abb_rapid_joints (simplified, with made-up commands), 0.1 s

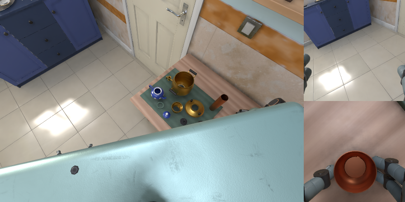R joints -10 48 39 82 -61 -46, 211 -619 29, 4 23 -97, 99 -15 0, 50, tips 0 -34 146, 12 33 147, -12 33 147. L joints -50 15 92 45 26 49, 250 373 104, 88 21 -42, 8 -95 -30, 126, tips 0 75 145, 12 -74 147, -12 -74 147. Torso joints 888. Base. Camera 108 -15 867, 40 -9 -91, -22 -98 0
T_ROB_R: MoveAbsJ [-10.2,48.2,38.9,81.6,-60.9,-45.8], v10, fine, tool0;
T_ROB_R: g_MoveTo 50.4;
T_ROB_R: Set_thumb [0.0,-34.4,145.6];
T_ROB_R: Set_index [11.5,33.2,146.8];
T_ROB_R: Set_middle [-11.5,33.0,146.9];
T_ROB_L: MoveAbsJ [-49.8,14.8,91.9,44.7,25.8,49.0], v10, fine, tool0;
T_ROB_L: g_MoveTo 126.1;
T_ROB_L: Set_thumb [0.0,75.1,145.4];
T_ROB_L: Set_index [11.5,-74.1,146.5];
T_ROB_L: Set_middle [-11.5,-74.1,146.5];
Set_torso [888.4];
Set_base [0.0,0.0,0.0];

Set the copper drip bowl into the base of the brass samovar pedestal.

T_ROB_R: MoveAbsJ [-12.9,49.5,42.4,83.1,-60.7,-43.9], v150, fine, tool0;
T_ROB_R: g_MoveTo 35.5;
T_ROB_R: Set_thumb [0.0,-23.5,143.6];
T_ROB_R: Set_index [11.5,24.6,145.6];
T_ROB_R: Set_middle [-11.5,24.5,145.7];
T_ROB_L: MoveAbsJ [-49.8,14.8,91.9,44.6,25.8,49.0], v10, fine, tool0;
